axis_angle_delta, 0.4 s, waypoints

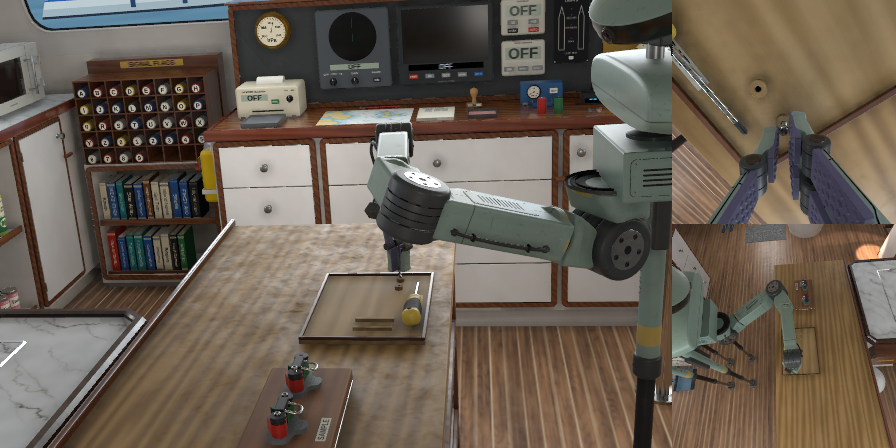R 564 -236 48, 0 1 -100, 75 -66 -1, 8. Base. Camera 584 1419 685, 6 -95 -31, -100 -4 -7

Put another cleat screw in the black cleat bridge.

position: 1.8 5.1 4.0; rotation: -0.95 -0.19 0.24 0.6; gripper: 0.6
base: 0.0 0.0 0.0
